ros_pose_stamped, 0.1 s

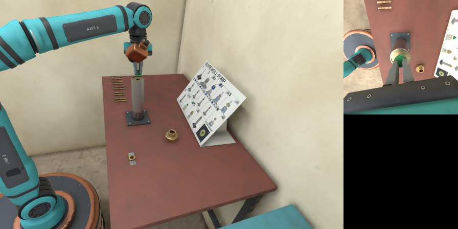R 473 333 274, 0 0 -100, 90 44 0, 11. Camera 559 -475 624, 9 81 -58, 99 -4 11
pose: {position: {x: 0.4729, y: 0.3325, z: 0.2738}, orientation: {x: 0.529, y: 0.849, z: -0.001, w: 0.000}}
gripper: {position: 0.0108}

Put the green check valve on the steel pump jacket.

pose: {position: {x: 0.4721, y: 0.3332, z: 0.2684}, orientation: {x: 0.529, y: 0.848, z: 0.000, w: 0.000}}
gripper: {position: 0.0077}
